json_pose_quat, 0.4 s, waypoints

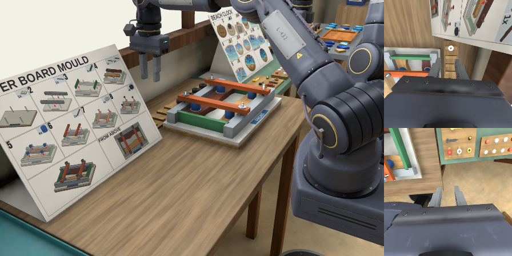R 343 -443 193, 1 1 -100, 0 -100 -1, 31. L 625 68 170, -1 4 -100, 100 -6 -1, 35. Base. Camera 5 892 515, 45 -77 -45, -86 -50 0
{"right": {"position": [0.343, -0.443, 0.193], "rotation": [0.003, -1.000, 0.002, -0.004], "gripper": 0.031}, "left": {"position": [0.625, 0.068, 0.170], "rotation": [0.018, -0.728, -0.685, -0.013], "gripper": 0.035}, "base": [0.000, 0.000, 0.000]}

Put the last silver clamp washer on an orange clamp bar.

{"right": {"position": [0.301, -0.485, 0.193], "rotation": [0.001, -1.000, 0.002, -0.002]}, "left": {"position": [0.637, 0.064, 0.061], "rotation": [0.014, -0.709, -0.705, -0.016]}}
